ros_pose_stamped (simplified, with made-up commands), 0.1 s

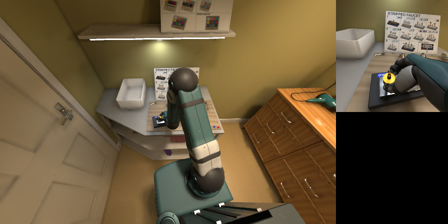R 541 110 73, 30 52 -80, 87 -49 1, 29, tips 14 25 124, 24 69 125, 7 69 125. Base. Head -12 52. Camera 14 157 821, 61 -13 -78, -21 -98 0
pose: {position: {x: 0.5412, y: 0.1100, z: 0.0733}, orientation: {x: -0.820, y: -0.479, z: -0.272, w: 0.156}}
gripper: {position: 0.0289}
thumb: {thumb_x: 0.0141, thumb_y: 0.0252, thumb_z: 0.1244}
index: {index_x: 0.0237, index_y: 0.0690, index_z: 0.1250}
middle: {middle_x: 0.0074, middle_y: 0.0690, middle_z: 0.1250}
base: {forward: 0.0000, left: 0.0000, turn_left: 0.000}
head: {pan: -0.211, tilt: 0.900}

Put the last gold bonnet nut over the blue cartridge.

pose: {position: {x: 0.5408, y: 0.1111, z: 0.0719}, orientation: {x: -0.813, y: -0.513, z: -0.236, w: 0.141}}
gripper: {position: 0.0138}
thumb: {thumb_x: 0.0151, thumb_y: 0.0366, thumb_z: 0.1217}
index: {index_x: 0.0228, index_y: 0.0650, index_z: 0.1239}
middle: {middle_x: 0.0066, middle_y: 0.0618, middle_z: 0.1226}
